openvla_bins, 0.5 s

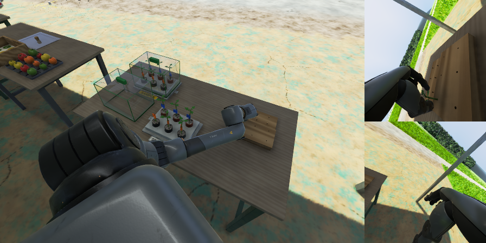R 551 101 80, 0 64 77, 78 -48 40, 96, tips 17 -13 122, 29 106 123, 6 107 125, -18 107 121. L 312 -21 840, 8 15 99, -92 38 1, 13, tips 17 -26 124, 25 -67 125, 6 -44 75, -13 -40 67. Base. Head 52 50. Camera 1517, 0 -64 -77

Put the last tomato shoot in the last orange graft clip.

128 128 128 128 128 128 255 128 128 128 128 128 128 128 128 128 128 128 128 129 130 142 128 128 128 35 128 128 128 128 128 128 128 128 128 128 128 128 128 128 128 128 128
